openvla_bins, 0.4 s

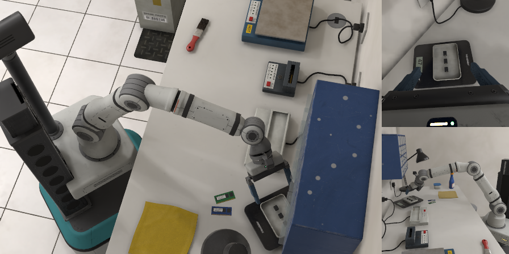R 264 205 1832, 34 87 36, -90 41 -14, 110. Camera 1849, -6 -46 -88

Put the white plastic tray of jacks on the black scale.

done
